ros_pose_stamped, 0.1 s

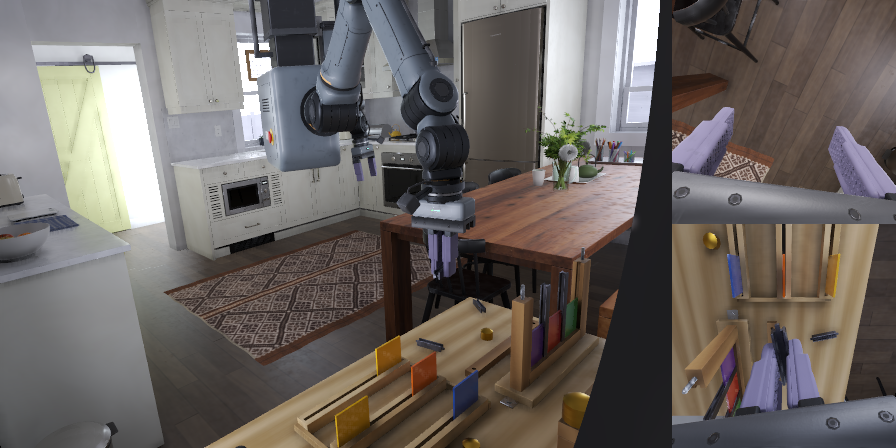R 90 -678 229, 0 0 -100, -56 83 0, 12. L 347 388 219, 10 -9 -99, -79 -61 -2, 94. Base. Camera -281 -1336 520, 26 93 -26, 95 -29 -8
right_pose: {position: {x: 0.0899, y: -0.6785, z: 0.2287}, orientation: {x: 0.295, y: -0.955, z: 0.001, w: 0.002}}
right_gripper: {position: 0.0119}
left_pose: {position: {x: 0.3470, y: 0.3882, z: 0.2193}, orientation: {x: 0.896, y: -0.440, z: 0.064, w: 0.021}}
left_gripper: {position: 0.0940}
base: {forward: 0.0000, left: 0.0000, turn_left: 0.000}

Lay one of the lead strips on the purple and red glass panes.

right_pose: {position: {x: 0.1372, y: -0.6993, z: 0.2357}, orientation: {x: 0.266, y: -0.964, z: 0.000, w: -0.002}}
right_gripper: {position: 0.0000}
left_pose: {position: {x: 0.3471, y: 0.3881, z: 0.2194}, orientation: {x: 0.896, y: -0.439, z: 0.065, w: 0.021}}
base: {forward: -0.0001, left: -0.0002, turn_left: 0.000}
